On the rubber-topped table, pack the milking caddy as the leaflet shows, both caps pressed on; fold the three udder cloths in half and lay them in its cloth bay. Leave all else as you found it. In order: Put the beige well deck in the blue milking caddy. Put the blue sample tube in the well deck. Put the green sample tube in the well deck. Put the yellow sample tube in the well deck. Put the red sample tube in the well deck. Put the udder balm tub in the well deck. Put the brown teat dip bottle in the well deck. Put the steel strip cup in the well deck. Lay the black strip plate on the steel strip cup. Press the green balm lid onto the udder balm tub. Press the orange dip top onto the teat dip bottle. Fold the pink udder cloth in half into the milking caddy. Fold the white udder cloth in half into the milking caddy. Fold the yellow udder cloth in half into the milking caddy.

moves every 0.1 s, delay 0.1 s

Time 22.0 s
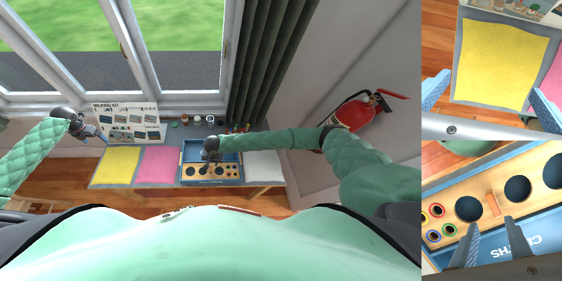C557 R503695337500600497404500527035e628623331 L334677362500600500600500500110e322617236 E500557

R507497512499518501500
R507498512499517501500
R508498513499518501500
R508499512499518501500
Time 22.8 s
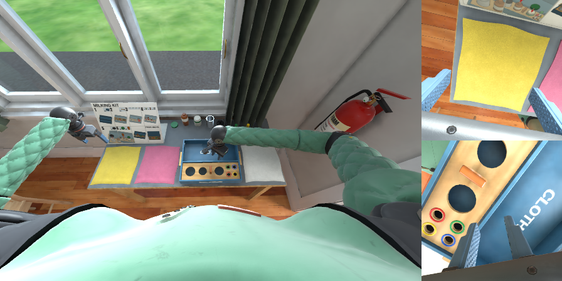C557 R509695349495600495431500573035e634626324 L334677362500600500600500500110e322617236 E500557

R508498513499518501500
R508498512500517501500
R508499512500518502503
R507498513499518502500
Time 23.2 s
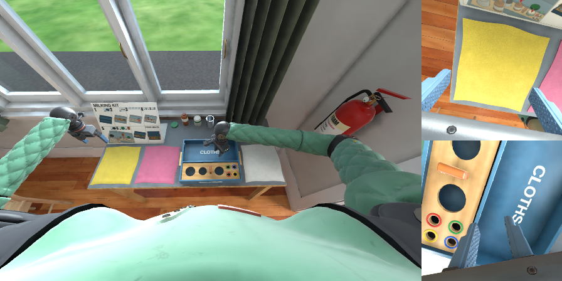C557 R512694354492600496450500587038e637627320 L334677362500600500600500500110e322617235 E500557

R507498513499518502500
R507498513500518501500
R507498513500517501500
R507498513500517502500
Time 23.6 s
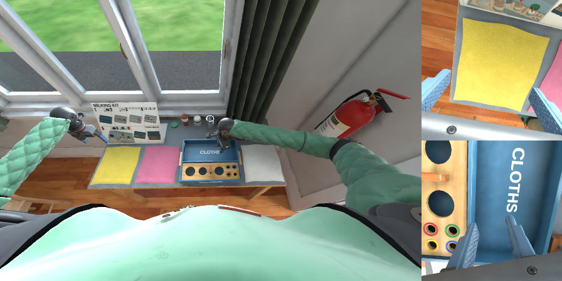C557 R514694360489599497475500597038e638629317 L334677362500600500600500500110e322617235 E500557

R508498513500518502500
R508498513500518501500
R507498513500517501500
R507498514501518502500
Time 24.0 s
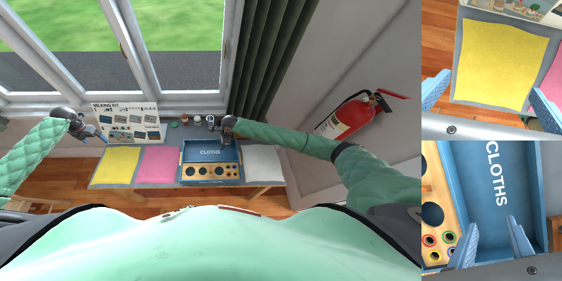C557 R517694367487599500502500600038e639630314 L334677362500600500600500500110e322617236 E500557

R508498513501518502500
R508498513501518502500
R507498513501517502500
R508498514501517501500e498502500
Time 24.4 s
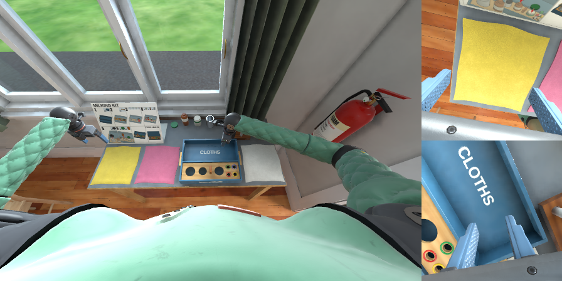C557 R520693374484599506532500595038e641632311 L334677362500600500600500500110e321617236 E500557

R508499514500517501500
R508498514501518502500
R508498513501518502500
R508498513501518501500
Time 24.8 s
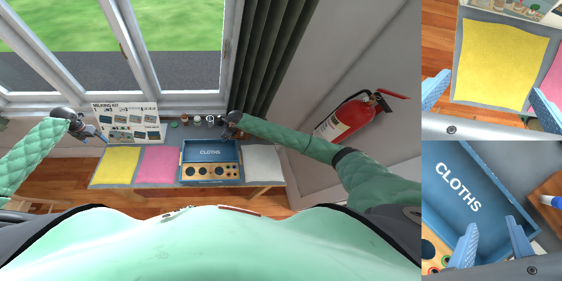C557 R523693379484598510553500585038e641634309 L334677362500600500600500500110e322617235 E500557

R508497514501518501500
R508498514501518501500
R508498514502518501500
R508498513502518501500
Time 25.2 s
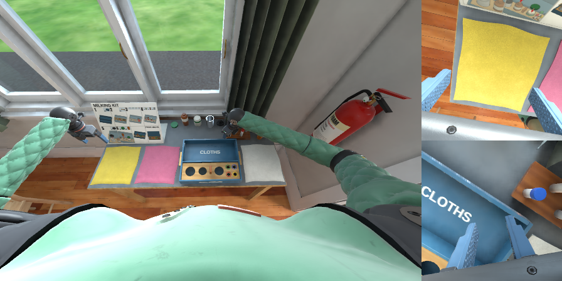C557 R526693386486598515574500568038e640636308 L334677362500600500600500500110e321617236 E500557

R509498514502518501500
R509498513501517501500
R509498513501518501500
R509498514502518501500
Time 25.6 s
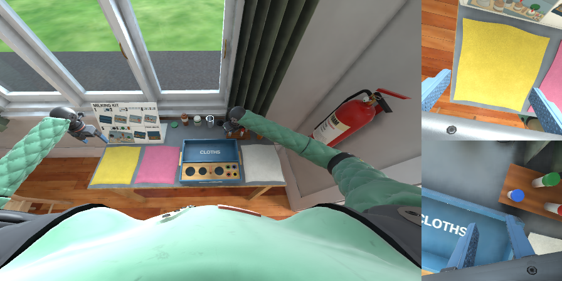C557 R530692392490597520589500545038e638639306 L334677362500600500600500500110e321617235 E500557

R509498514502518501500
R508501513502517501500
R508504514502518500500e489506504
R508510514501517500500
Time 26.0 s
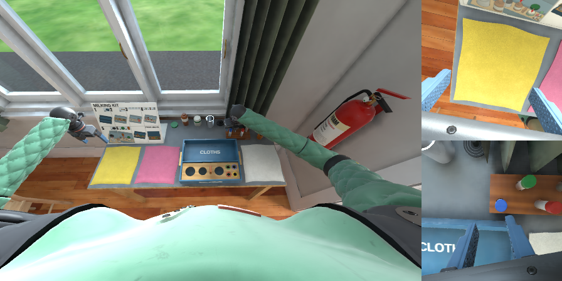C557 R533693398495597525598500520038e635642306 L334677362500600500600500500110e321617236 E500557

R507515514501515500500
R504520509501511500500
R502520506501506500500
R502518504501503500500
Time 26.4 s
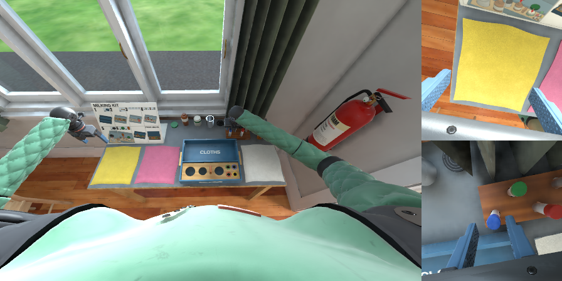C558 R535702403499597526600500503038e631645305 L334677362500600500600500500110e322617235 E500557

R501513502501502500500
R500506500
hold
R501498499500500500500
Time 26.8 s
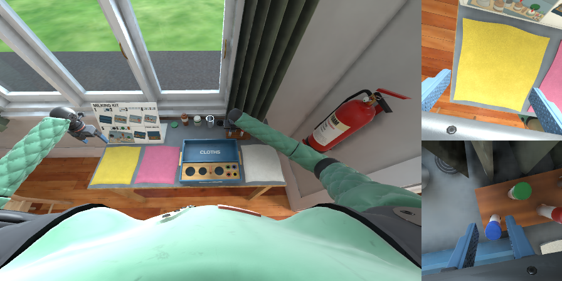C557 R535705404500596526600500501038e629647304 L334677362500600500600500500110e322617235 E500557

hold
R501498500500500500493
R502498500
R503497499499500500500
hold
R502498499500500500494
